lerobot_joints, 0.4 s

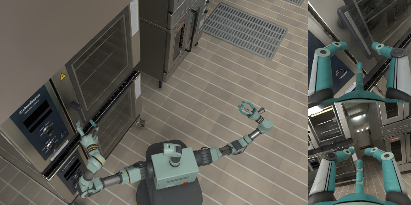R joints 21 54 63 68 -101 123 -135, 360 -614 943, 71 63 32, 63 -36 -69, 30, tips 0 -23 147, 19 12 147, -20 11 147. L joints 44 108 40 107 -121 101 -91, 247 497 1281, 98 19 1, 19 -98 0, 67, tips 0 42 146, 36 -21 146, -36 -21 146. Torso joints 89. Camera -584 309 2709, 52 -14 -84, -22 -97 2
{"right_j1.pos": 21.5, "right_j2.pos": 53.5, "right_j3.pos": 63.0, "right_j4.pos": 68.1, "right_j5.pos": -101.3, "right_j6.pos": 122.7, "right_j7.pos": -134.8, "right_grip.pos": 21, "right_thumb_x.pos": 0.0, "right_thumb_y.pos": -23.2, "right_thumb_z.pos": 146.8, "right_index_x.pos": 19.4, "right_index_y.pos": 11.7, "right_index_z.pos": 146.5, "right_middle_x.pos": -19.8, "right_middle_y.pos": 11.2, "right_middle_z.pos": 146.6, "left_j1.pos": 43.6, "left_j2.pos": 108.4, "left_j3.pos": 39.7, "left_j4.pos": 107.0, "left_j5.pos": -121.5, "left_j6.pos": 101.0, "left_j7.pos": -90.9, "left_grip.pos": 47, "left_thumb_x.pos": 0.0, "left_thumb_y.pos": 41.9, "left_thumb_z.pos": 146.5, "left_index_x.pos": 35.9, "left_index_y.pos": -20.7, "left_index_z.pos": 146.3, "left_middle_x.pos": -35.9, "left_middle_y.pos": -20.7, "left_middle_z.pos": 146.3, "t1.pos": 88.7}

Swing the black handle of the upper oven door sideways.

{"right_j1.pos": 21.4, "right_j2.pos": 53.5, "right_j3.pos": 63.0, "right_j4.pos": 68.1, "right_j5.pos": -101.3, "right_j6.pos": 122.8, "right_j7.pos": -134.8, "right_grip.pos": 21, "right_thumb_x.pos": 0.0, "right_thumb_y.pos": -23.0, "right_thumb_z.pos": 146.1, "right_index_x.pos": 19.5, "right_index_y.pos": 11.9, "right_index_z.pos": 146.3, "right_middle_x.pos": -20.2, "right_middle_y.pos": 11.3, "right_middle_z.pos": 146.3, "left_j1.pos": 33.6, "left_j2.pos": 107.8, "left_j3.pos": 39.2, "left_j4.pos": 106.0, "left_j5.pos": -122.1, "left_j6.pos": 88.7, "left_j7.pos": -83.6, "left_grip.pos": 48, "left_thumb_x.pos": 0.0, "left_thumb_y.pos": 42.1, "left_thumb_z.pos": 146.5, "left_index_x.pos": 36.5, "left_index_y.pos": -20.7, "left_index_z.pos": 146.1, "left_middle_x.pos": -36.4, "left_middle_y.pos": -20.7, "left_middle_z.pos": 146.1, "t1.pos": 88.7}
